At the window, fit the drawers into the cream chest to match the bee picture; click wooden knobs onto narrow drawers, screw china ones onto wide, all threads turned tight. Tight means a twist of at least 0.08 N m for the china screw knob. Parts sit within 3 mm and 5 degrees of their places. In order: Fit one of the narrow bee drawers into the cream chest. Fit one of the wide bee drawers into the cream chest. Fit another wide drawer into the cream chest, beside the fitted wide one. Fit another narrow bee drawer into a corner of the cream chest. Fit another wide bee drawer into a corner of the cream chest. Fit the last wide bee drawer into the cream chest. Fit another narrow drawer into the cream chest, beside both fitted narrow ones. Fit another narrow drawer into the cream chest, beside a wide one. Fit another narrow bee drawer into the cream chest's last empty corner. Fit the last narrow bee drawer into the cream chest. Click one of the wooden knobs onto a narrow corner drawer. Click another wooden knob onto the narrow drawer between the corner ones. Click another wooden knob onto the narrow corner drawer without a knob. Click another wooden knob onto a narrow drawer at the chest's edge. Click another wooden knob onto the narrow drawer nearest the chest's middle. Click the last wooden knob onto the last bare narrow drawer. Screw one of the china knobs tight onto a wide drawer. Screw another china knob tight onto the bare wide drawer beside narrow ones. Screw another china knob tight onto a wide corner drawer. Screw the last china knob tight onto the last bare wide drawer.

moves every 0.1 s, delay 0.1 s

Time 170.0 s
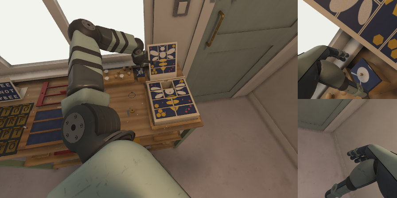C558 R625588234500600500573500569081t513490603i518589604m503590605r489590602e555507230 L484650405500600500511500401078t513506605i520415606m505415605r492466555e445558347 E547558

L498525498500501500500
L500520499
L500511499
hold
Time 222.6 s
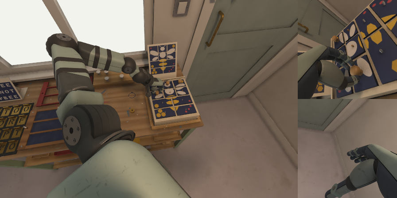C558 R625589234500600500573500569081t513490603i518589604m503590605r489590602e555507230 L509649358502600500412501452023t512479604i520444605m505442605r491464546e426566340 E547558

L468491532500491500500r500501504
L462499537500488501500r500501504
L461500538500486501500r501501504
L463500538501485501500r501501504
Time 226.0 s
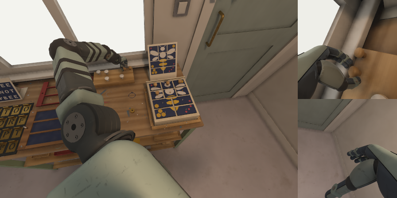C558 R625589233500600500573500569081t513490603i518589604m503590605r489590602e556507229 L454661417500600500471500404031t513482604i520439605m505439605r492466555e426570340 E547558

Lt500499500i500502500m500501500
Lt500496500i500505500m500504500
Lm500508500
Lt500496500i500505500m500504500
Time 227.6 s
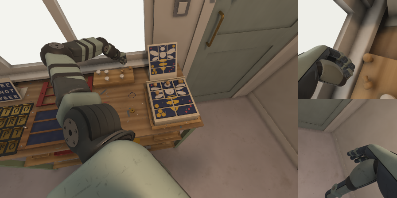C558 R625588233500600500573500569081t513490603i518589604m503590605r489590602e556507229 L456647416500600500471500404000t513461600i519453603m505455602r492466551e417574334 E547558

L519483483t499513505i501495502m500493503
hold
hold
hold
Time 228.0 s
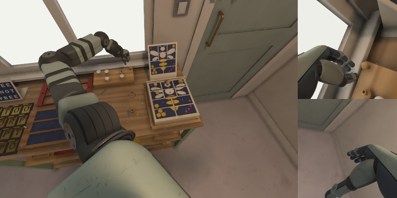C558 R625589234500600500573500569081t513490603i518589604m503590605r489590602e556507230 L460643412500600500471500404012t512473605i520448605m505448605r492466555e416577333 E547558

hold
L500498497
hold
hold
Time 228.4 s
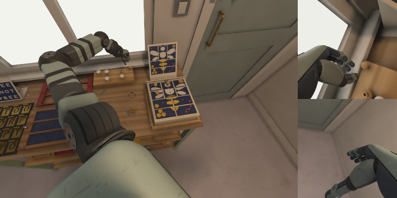C558 R625588233500600500573500569081t513490603i518589604m503590605r489590602e556507230 L460643412500600500471500404013t512474605i520448605m505448605r492466555e416577333 E547558

hold
Li500499500
Lt500505501i500492502m500504497
Lt500518502i498479503m499514485
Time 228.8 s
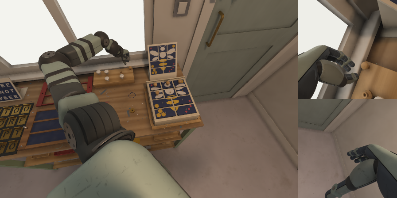C558 R625589234500600500573500569081t513490603i518589604m503590605r489590602e556507230 L460643412500600500471500404013t512474605i520448605m505448605r492466555e416577333 E547558

Lt500529500i497470500m499516470
Lt500531497i494472496m500510466
Lm501502474
Li496492497
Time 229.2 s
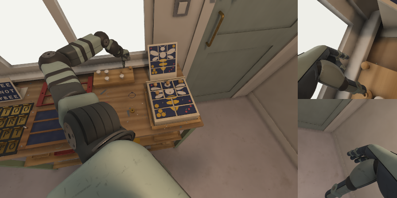C558 R625589234500600500573500569081t513490603i518589604m503590605r489590602e556507230 L460643412500600500471500404055t512506604i515413605m505464568r492466555e416577333 E547558

Lm501499495
Lm500500498
hold
L499499497500501501500t501493502i500502501
L496499492501507504500t501490501i500505501
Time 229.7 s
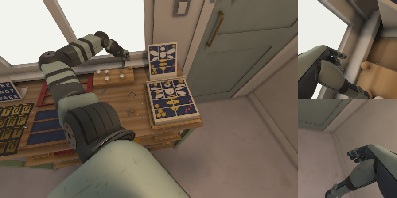C558 R625589234500600500573500569081t513490603i518589604m503590605r489590602e556507230 L460643412500600500471500404059t512510603i513413604m505464563r492466555e416577333 E547558

L492499487503513507500t500487501i500508501
L489500483505519510500t500488500i500510500
L488500482506524512500t500489500i500510500
L489500483508526513500t500489500i500510500
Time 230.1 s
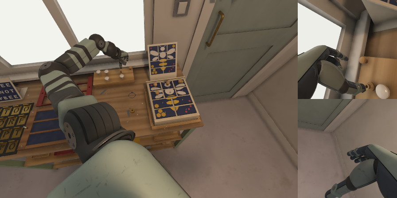C558 R625589233500600500573500569081t513490603i518589604m503590605r489590602e556507230 L457643407489599507452501412039t513495605i513423606m505464562r492466555e412584328 E547558

L490500484509526513500t500494500i500510500
L490502484510525512500t500496500i500506500
L491505486511526510500t500498500i500504500
L493510489512526509500t500498500i500503500e490515478
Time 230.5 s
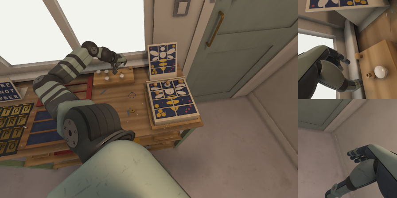C558 R625589234500600500573500569081t513490603i518589604m503590605r489590602e556507230 L452644402478594527424500436026t513487605i513434606m505464562r492466555e406591320 E547558

L496514492513526508500t500501500i500502500
L498517495514525507500t500493499i500509499m500500499r500500499
L499519496514524505500t500499500i500501500m500499500r500500501
L499518497511519503500t500496499i500504499m500499500r499500500
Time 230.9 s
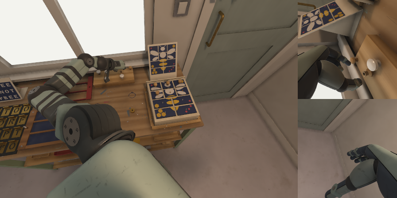C558 R625588234500600500573500569081t513490603i518589604m503590605r489590602e556507230 L451651401484582554404500471019t513483604i513440605m505464562r492466555e402596310 E547558

L498515497508514502500t500501500i500497500m500500501r500500501e497496498
L499508498505508501500e498493501
hold
hold
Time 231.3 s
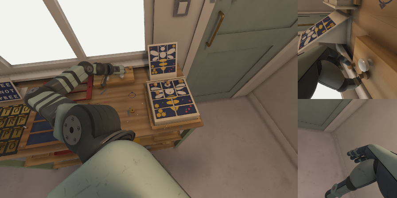C558 R626589234500600500573500569081t513490603i518589604m503590605r489590602e556508230 L450655400490578562401500484021t513484604i513437605m505463563r492466556e401595310 E547558

L500498499500500500500
L500500499
L499505503e502496507
L498511508e504492513
L497515510e507490519
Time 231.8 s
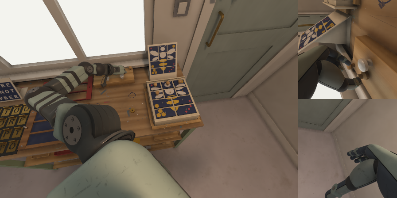C558 R625589234500600500573500569081t513490603i518589604m503590605r489590602e556508230 L450656401490578562401500484021t513484604i513437605m505463563r492466556e401594311 E547558

L497516511e509490520
L497514510e509490518
L497510508500500500500e509493517
L498505503e505495509
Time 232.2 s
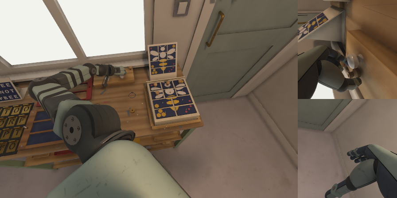C558 R625589234500600500573500569081t513490603i518589604m503590605r489590602e556507230 L449663406490578562401500484021t513484604i513437605m505463563r492466556e405590318 E547558

L500501500
hold
hold
Lt500499500i500501500
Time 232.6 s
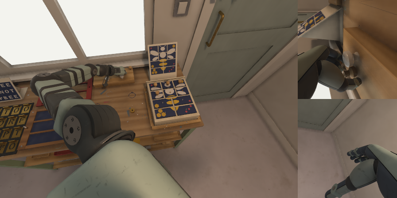C558 R625588234500600500573500569081t513490603i518589604m503590605r489590602e556507230 L449664407490578562401500484021t513484604i513437605m505463563r492466556e406589320 E547558

Lt500495500i500504500
hold
Li500504500
Lt500497500i500504500
Lt500497500i500504500
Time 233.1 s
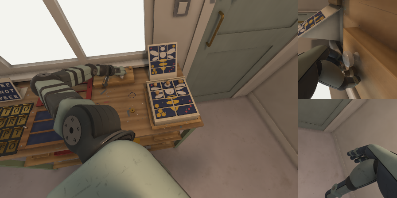C558 R625588234500600500573500569081t513490603i518589604m503590605r489590602e556507230 L449664407490578562401500484015t513480604i513441605m505464563r492466556e406589320 E547558

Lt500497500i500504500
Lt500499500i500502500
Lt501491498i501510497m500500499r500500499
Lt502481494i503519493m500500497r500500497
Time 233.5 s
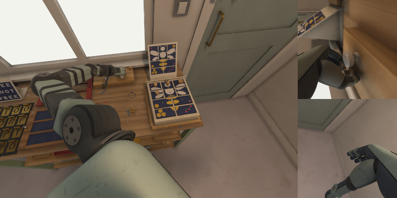C558 R625588234500600500573500569081t513490603i518589604m503590605r489590602e556507230 L449664407490578562401500484011t513478604i513444605m505464563r492466556e406589320 E547558

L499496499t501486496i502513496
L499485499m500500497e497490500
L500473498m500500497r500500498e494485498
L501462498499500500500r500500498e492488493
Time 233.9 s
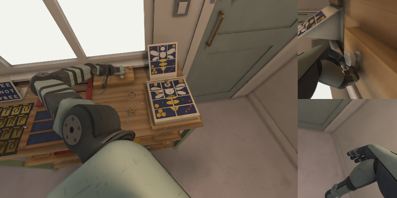C558 R625588234500600500573500569081t513490603i518589604m503590605r489590602e556507230 L449662407490578562401500484008t513476604i514446605m505463560r492466553e405587320 E547558

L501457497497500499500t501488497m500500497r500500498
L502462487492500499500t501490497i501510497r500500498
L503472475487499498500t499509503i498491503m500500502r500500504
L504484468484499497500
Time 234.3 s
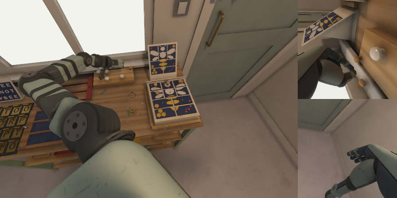C558 R625589234500600500573500569081t513490603i518589604m503590605r489590602e556507230 L449647405491581558401500484000t514466601i515456602m505463556r492466551e402583316 E547558

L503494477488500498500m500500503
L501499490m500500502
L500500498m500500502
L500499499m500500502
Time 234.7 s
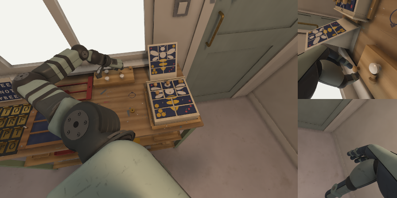C558 R625589234500600500573500569081t513490603i518589604m503590605r489590602e556507230 L450643396493589544401500484007t513475604i513447605m505464560r492466555e400582315 E547558

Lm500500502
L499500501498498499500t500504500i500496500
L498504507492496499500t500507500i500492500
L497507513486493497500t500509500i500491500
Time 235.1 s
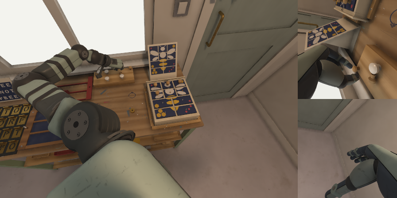C558 R625589234500600500573500569081t513490603i518589604m503590605r489590602e556507230 L450643396493590543401500483008t513476604i513446605m505464562r492466555e401582315 E547558

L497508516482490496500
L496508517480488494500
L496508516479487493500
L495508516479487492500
